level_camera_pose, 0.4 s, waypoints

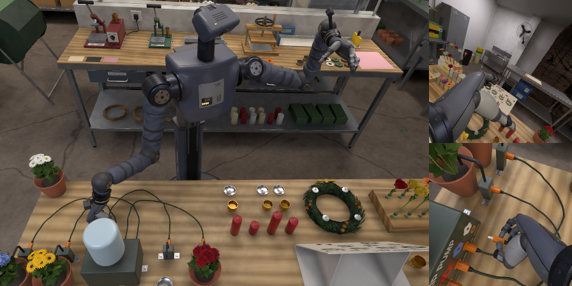R -362 1065 539, 47 79 -38, -87 50 -4, 4, tips 18 33 107, 19 58 109, 7 46 61, -10 43 55, -22 42 50. L 496 509 960, -46 40 -79, -80 20 56, 96, tips 15 12 123, 21 -106 124, 4 -106 125, -13 -107 122, -28 -104 102. Base. Camera 1114, 5 71 71, 100 -7 0
R409766385547579462413550496004t500500500i500500500m500500500r500500500l500500500 L624627490454540421420520556096t500500500i500500500m500500500r500500500l500500500 B500500500

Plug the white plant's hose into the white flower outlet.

R410767384548580463414550495000t501513493i503486491m500500501r500500499l501500501
